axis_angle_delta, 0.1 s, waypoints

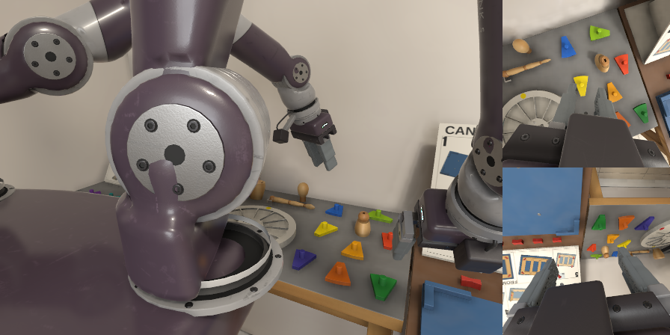R 270 -412 159, 64 6 -76, -10 100 -1, 94. L 558 -217 186, 36 -29 -89, -62 -78 0, 31. Base. Camera -139 -314 383, 89 36 -29, 37 -93 -2

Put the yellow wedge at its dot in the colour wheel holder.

right position: 0.0 0.0 0.0; rotation: -0.19 -0.87 0.45 0.1
left position: 1.2 -0.9 -10.2; rotation: -0.72 -0.47 0.50 1.1
base: 0.0 -0.1 0.0
